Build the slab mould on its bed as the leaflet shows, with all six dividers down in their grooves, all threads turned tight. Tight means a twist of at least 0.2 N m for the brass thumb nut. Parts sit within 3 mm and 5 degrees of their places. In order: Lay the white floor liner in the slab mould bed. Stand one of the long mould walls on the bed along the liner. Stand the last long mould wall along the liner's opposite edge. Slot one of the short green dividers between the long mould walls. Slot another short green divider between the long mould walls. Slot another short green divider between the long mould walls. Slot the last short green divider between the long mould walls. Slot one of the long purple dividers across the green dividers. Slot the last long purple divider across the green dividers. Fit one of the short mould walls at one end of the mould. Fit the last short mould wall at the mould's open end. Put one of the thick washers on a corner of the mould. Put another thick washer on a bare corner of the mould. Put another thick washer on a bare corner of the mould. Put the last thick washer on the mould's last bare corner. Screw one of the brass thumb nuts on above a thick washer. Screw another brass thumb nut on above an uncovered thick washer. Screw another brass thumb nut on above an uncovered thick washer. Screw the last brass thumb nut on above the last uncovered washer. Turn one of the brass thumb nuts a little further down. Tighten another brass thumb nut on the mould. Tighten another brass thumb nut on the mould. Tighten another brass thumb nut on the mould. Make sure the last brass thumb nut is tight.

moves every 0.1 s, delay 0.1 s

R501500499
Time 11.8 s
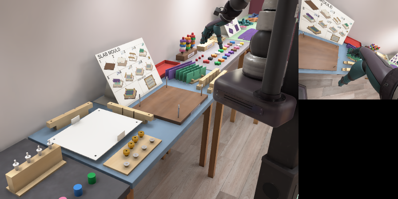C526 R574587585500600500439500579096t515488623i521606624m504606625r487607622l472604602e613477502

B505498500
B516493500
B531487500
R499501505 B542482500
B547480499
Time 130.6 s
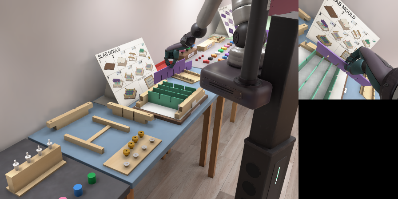C526 R526622595491600501413492549000t515540625i521556626m503553624r490540566l478539560e581491563

R491522471499498499500
R497518486
R500509494
hold
hold
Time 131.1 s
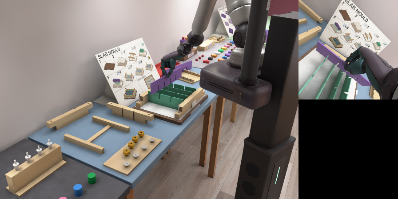C526 R523628588492600500412493548000t515540625i521556626m503553624r490540566l478539560e573494564

hold
hold
hold
R501500500
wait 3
R502501500500497501500
R502502500499494502500
R502503500498491503500
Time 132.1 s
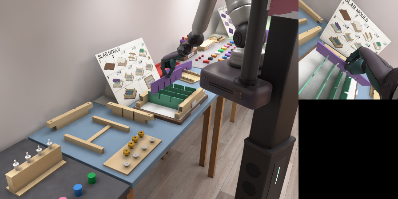C526 R523629588492600500412493546000t515540625i521556626m503553624r490540566l478539560e575495566

R502504500498491503500
R502509500499493502500
R501516499499495501500
R500521499
R501522500
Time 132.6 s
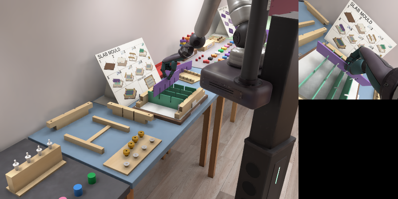C526 R524633588489599497407491536000t515540625i521556626m503553624r490540566l478539560e578501573

R501515499
hold
R501501499
hold
hold
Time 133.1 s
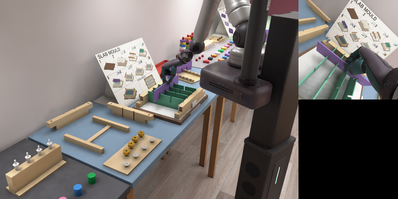C526 R524638588489599496407491536000t515540625i521556626m503553624r490540566l478539560e576504576

R500502499
R500505499500501500500
R501507499
R501507499
hold
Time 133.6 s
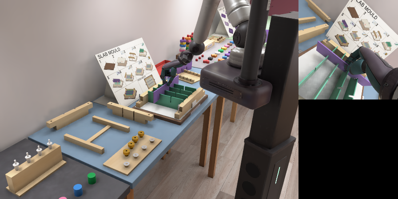C526 R524640588489599496407491537000t515540625i521556626m503553624r490540566l478539560e575506577

hold
hold
hold
R501508500
R500516500500499500500
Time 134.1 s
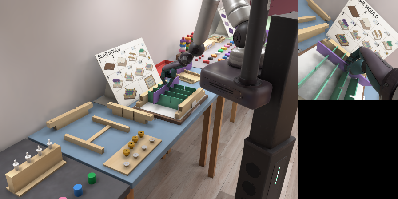C526 R524641588489599496407491537000t515540625i521556626m503553624r490540566l478539560e574507578

R500518500
R500514500
R501508500
hold
hold
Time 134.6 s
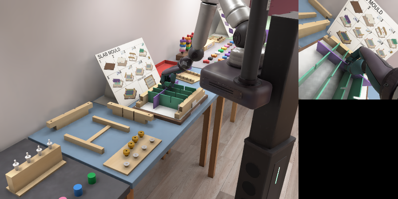C526 R523647588489599496407491536000t515540625i521556626m503553624r490540566l478539560e572512581

hold
Rt500501500i500499500m500499500
Rt500499500i500499500m500499500
Rt500498500i500502500m500502500
Rt500496500i499504500m499504500
Ri499505500m499505500
R501497499t500496500i500503500m500503500
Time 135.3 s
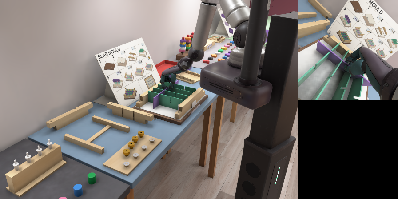C526 R523647588489599496407491536007t515536625i520560626m503557624r490540566l478539560e572513581

R501484499i502501500m502501501
R501469499i503499499m502501501
R501460499m502501501
R501461499m502501500
R501473499i501500500
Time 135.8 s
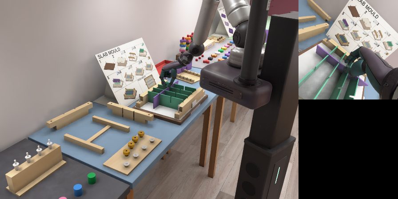C526 R524637588489599496407491536011t515534625i523559625m505559625r490540566l478539560e578502574

Rm501501500
hold
hold
hold
Rt500494500i500506500m500506500
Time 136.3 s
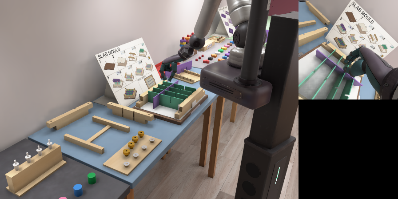C526 R524632588489599496407491536011t515534625i524560625m506560625r490540566l478539560e579500572

Rt500482500i500518500m500518500
Rt500472499i500527500m500529500
Rt500465500i500535500m500534501
Rt500472499i500528499m500530500
Rt500480498
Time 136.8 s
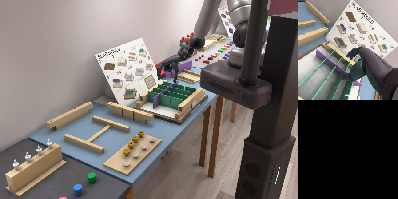C526 R524632588489599496407491536086t515496625i524598626m506597626r490540566l478539560e579500572

Ri500508499m500509499
hold
hold
R504500514501502500500t500505501i500493501m500494500
R509501530501503501500t500516502i500488501m500488500
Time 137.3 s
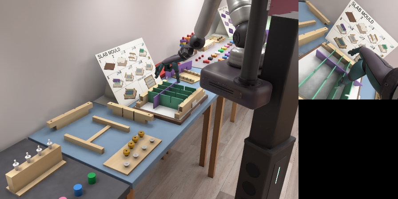C526 R524632589489599497407491536096t515489623i524603625m506605625r490540566l478539560e580500573

R514503547501505501500t500516501m500488500
R517504556502507501500t499512500m500488500
R518504561502508501500t499509500i500494499m500488500e519516515
R518504562502508501500t500513500i500491499m500488500
R518504563502507501500t500513500i500490500m500488500
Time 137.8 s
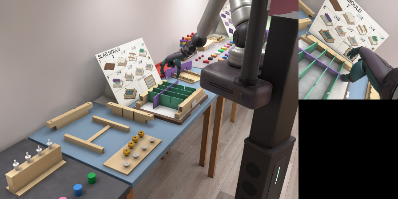C526 R530634613488599500411489545062t515509625i524587626m506585625r490540566l478539560e589506579

R518503563502507501500t500510500i500489500m500488500
R519504563503507500500t500509500i500488500m500488500
R519504562503508500500t500509500i500488500m500488500
R518504562503508500500t500509500i500488500m500488500
R517503562502508501500t500510500i500488500m500489500
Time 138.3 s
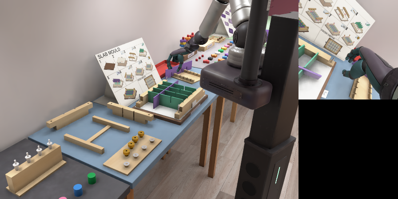C526 R537637642487599504417487555029t515525625i524570626m506567626r490540566l478539560e591515586

R518503563502507501500t500507500i500494500m500494500
R518504562502507500500i500494500m500496500
R517504562503508500500t500501500i500498500
R517504562503508500500t500505498i500496499m500497499r500500499l501500499
R517505562503508501500t500501500i500498500m500500499l501500500
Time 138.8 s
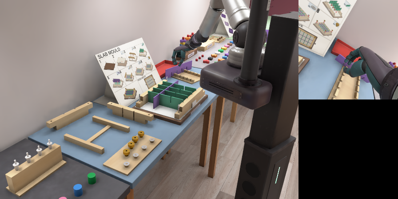C526 R545639673487599509425485564011t515534624i524560625m506559625r490540566l479539560e585528592

R517506560503507500500t500502500m500501500e493545515
R514511548502506500500
R510514534502505500500
R506512518
hold
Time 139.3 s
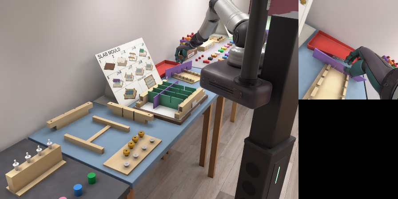C526 R550644691488599511430483569011t515534624i524560626m506560625r490540566l479539560e583545597

hold
R500499499
hold
R500500499
R500505498501500500500
R499511498
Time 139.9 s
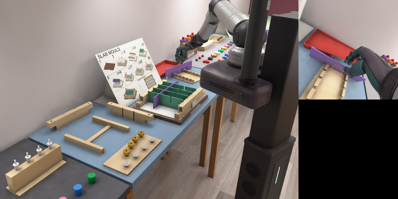C526 R550644691488598512430483569011t515534624i524560626m506560625r490540566l479539560e583546597

R500516498
R500515499
R500510499
hold
hold
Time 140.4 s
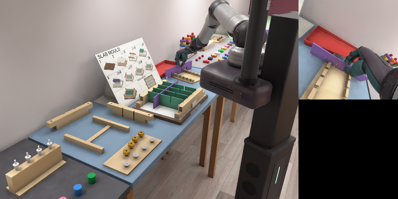C526 R549650691488598512430482569011t515534624i524560626m506560625r490540566l479539560e583551598

R500499498
hold
Rt500506500i498497500m499496500
hold
Rt501506499i498497499m499496499
Ri499495498m499495498
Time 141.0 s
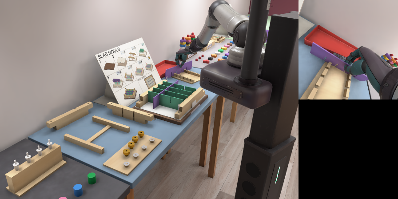C526 R549650691488598513430482569003t515539625i522557626m505557625r490540566l479539560e583551598

Rt500504499m499495498
Rt500505498i499497499m499495497
Rt500508498i499497500m500494497
Rt501509497
Rt501510497m500495498
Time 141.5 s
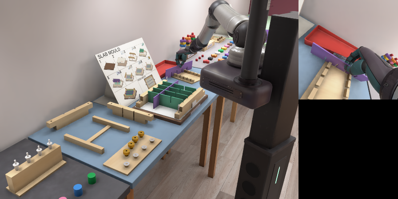C526 R549650691488598513430482569000t515539624i521555626m504554624r490540566l479539560e583551598

Rt501511497i500494498
hold
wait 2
Rt500503498i500498499m501495498
Rt500502498i500497499
Rt499502498m501494497
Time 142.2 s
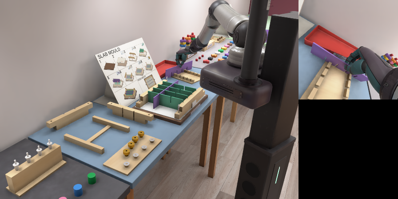C526 R549650691488598513430482569001t515538624i521554625m504554625r490540566l479539560e583551598

R499498498t500506497i500495498
Rt501510497m500495497
Rt500509498
hold
hold
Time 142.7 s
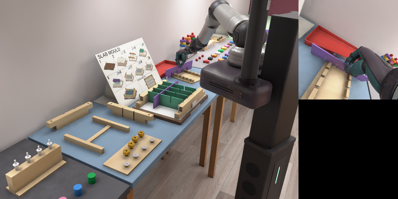C526 R549650691488598513430482569000t514538624i521553625m504553624r490540566l479539560e583550598

hold
R500485499
R500469499
R500450499
R500442496e497456489
R496442486500499500500
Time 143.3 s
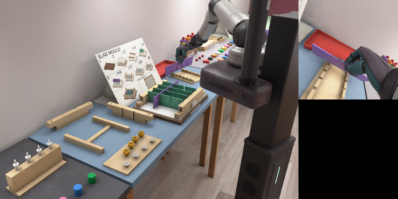C526 R549636691488598513430482569000t514538624i522553625m504553624r490540566l479539560e582539595

R491449473499498499500
R485466457499496499500
R480482446498495499500
R478494439498495499500e503462479
R478497438498495499500e505466480
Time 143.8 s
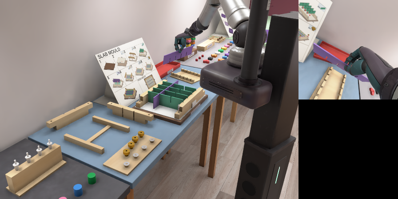C526 R543622673488599511426484566000t514538624i522553625m504553624r490540566l479539560e582517586

R480498437498495499500e507469481
R482498437497494499500e507472481
R484498436497495499500
R487498436498495499500
R491498435498495499500
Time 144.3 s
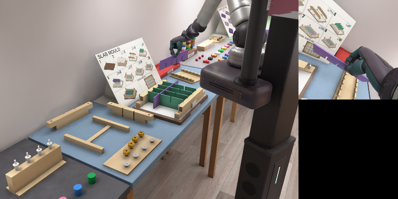C526 R535621645489599507421487560000t514538624i522553625m504553624r490540566l479539560e586504578

R494498434498495499500
R497499434498495499500
R498499434498495499500
R500499434498495499500
R502499434498495499500
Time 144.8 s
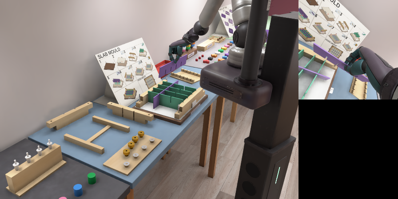C526 R534621619490599505417489555000t514538624i522553625m504553624r490540566l479539560e587495568

R504499434498495499500
R504500434498496499500
R505503435498496499500
R504507439498496499500
R504516453
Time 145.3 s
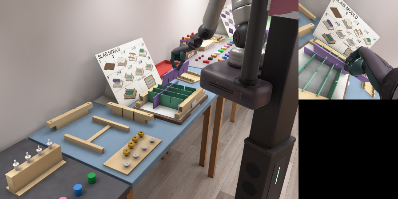C526 R536621590491600502414492550000t514538624i522553625m504553624r490540566l479539560e582488558

R502522470499498499500
R502518485
hold
R501502498
hold
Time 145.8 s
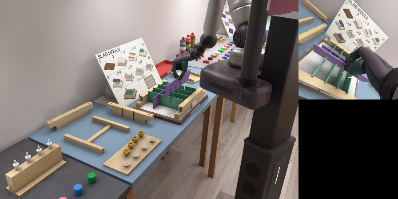C526 R537628580492600500412493548000t514538624i522553625m504553624r490540566l479539560e576492562

hold
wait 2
R501499500
hold
R502500500
hold
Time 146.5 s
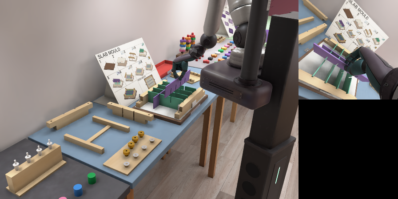C526 R537628580492600500412493548000t514538624i522553625m504553624r490540566l479539560e576492562

hold
hold
R500501500499499499500
R499503501497499497500
R499505501496499495500
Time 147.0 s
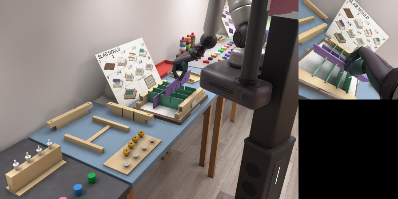C526 R537629580495600498412496547000t514538624i522553625m504553624r490540566l479539560e577492563

R500508501496499495500
R500512500
R501517499
R501519499
R501518499
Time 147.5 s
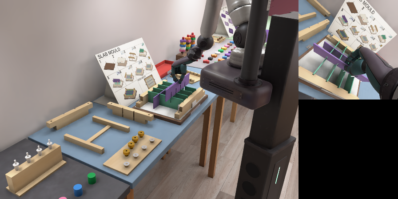C526 R537636580498600495411501546000t514538624i522553625m504553624r490540566l479539560e574496567

R501512499500500500500
hold
hold
hold
R500502500500501499500
R500505500
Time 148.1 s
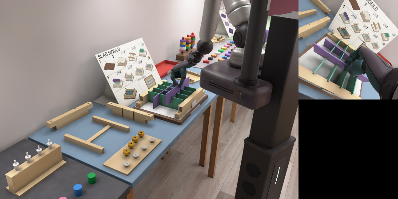C526 R537638580499600495411501547000t514538624i522553625m504553624r490540566l479539560e571499569

R500507500499501499500
R500507499
hold
hold
R501500500
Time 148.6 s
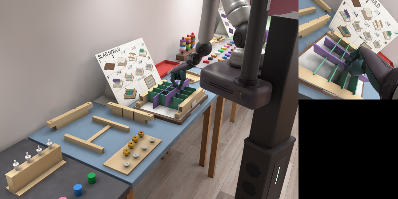C526 R536641580500600494412503547000t514538624i522553625m504553624r490540566l479539560e569502571

hold
hold
R501507500
R501515499501499501500
R501518499
R501515499
